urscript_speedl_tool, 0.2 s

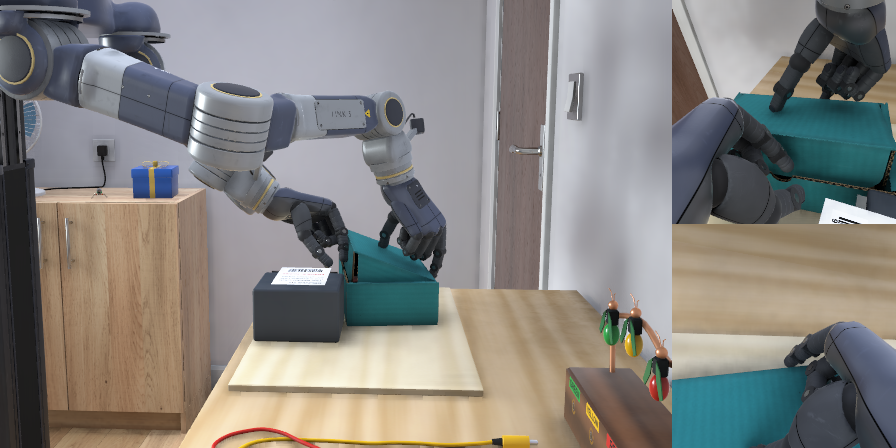R 115 254 1248, -21 87 44, 81 41 -42, 55, tips 19 -1 125, 16 94 126, 6 44 67, -10 41 60, -21 40 54. L -3 252 1238, 42 83 -36, -81 17 -56, 5, tips 15 -33 124, 15 -61 126, 6 -44 75, -10 -41 66, -21 -39 60. Base. Camera 347, 0 16 99, 100 0 0

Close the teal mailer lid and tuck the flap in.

speedl(in_tool([0.000, 0.000, 0.000, 0.00, 0.00, 0.00]), a=5) # right
rq_move(110) # right
set_thumb([0.000, 0.000, 0.000]) # right
set_index([-0.001, 0.005, 0.000]) # right
set_middle([0.000, 0.000, 0.007]) # right
set_ring([0.000, 0.000, 0.000]) # right
set_little([-0.001, -0.002, 0.005]) # right
speedl(in_tool([0.000, 0.000, 0.000, 0.00, 0.00, 0.00]), a=5) # left
rq_move(233) # left
set_thumb([0.000, 0.000, 0.000]) # left
set_index([0.000, 0.000, 0.000]) # left
set_middle([0.000, 0.000, 0.000]) # left
set_ring([0.000, 0.000, 0.000]) # left
set_little([0.000, 0.000, 0.000]) # left
set_base([0.000, 0.000, 0.00])
